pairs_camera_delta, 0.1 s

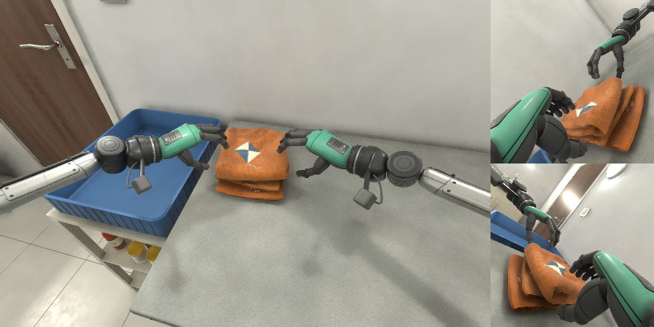R 114 -7 527, -49 29 82, -60 -80 -7, 60, tips 15 10 124, 21 84 125, 4 84 125, -13 85 121, -28 87 109. L -79 -21 549, 54 32 77, -66 74 16, 60, tips 15 -10 124, 21 -84 126, 4 -85 125, -13 -85 121, -28 -87 109. Base. Head 2 32. Camera 1239, -1 -73 -69

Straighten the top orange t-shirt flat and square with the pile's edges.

R: position x=-2 y=+15 z=-7 rotation rx=+0.4 ry=+0.7 rz=+0.7 grip=+1 thumb thumb_x=+0 thumb_y=+0 thumb_z=+0 index index_x=+0 index_y=+0 index_z=+0 middle middle_x=+0 middle_y=+0 middle_z=+0 ring ring_x=+0 ring_y=+0 ring_z=+0 little little_x=+0 little_y=+0 little_z=+0 | L: position x=+2 y=+15 z=-6 rotation rx=+0.4 ry=-1.1 rz=-1.7 grip=+1 thumb thumb_x=+0 thumb_y=+0 thumb_z=+0 index index_x=+0 index_y=+0 index_z=+0 middle middle_x=+0 middle_y=+0 middle_z=+0 ring ring_x=+0 ring_y=+0 ring_z=+0 little little_x=+0 little_y=+0 little_z=+0 | base forward=+0 left=+0 turn_left=+0.0 | head pan=+0.2 tilt=+0.1
